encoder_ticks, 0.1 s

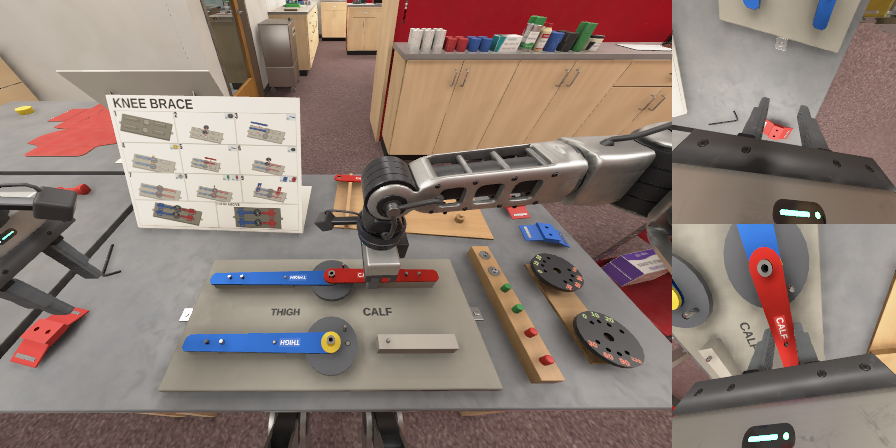R joints 88 29 -98 118 -97 84 0, 342 -68 47, 1 -2 -100, 100 1 1, 27. L joints 116 97 -102 137 -81 102 -48, 260 350 151, 0 0 -100, -100 -1 0, 40. Torso joints 335. Base. Head 0 47. Camera 120 0 428, 68 0 -73, 0 -100 0
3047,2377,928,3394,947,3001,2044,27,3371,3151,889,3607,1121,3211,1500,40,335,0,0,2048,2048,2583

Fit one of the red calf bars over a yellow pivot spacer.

3046,2377,927,3394,945,3000,2044,39,3371,3150,889,3606,1122,3211,1500,40,335,0,0,2048,2048,2582
